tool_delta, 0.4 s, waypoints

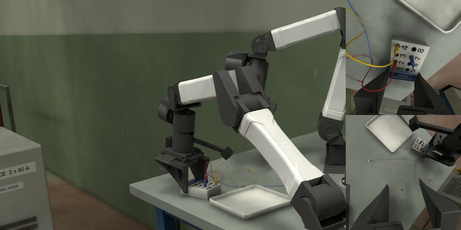R 180 346 1476, -28 91 -32, -96 -27 7, 75. L 11 472 1381, -14 98 12, -66 0 -75, 60. Camera 491, -2 20 98, 100 9 0

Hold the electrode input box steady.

R500500500500500500500 L507490499504500525490
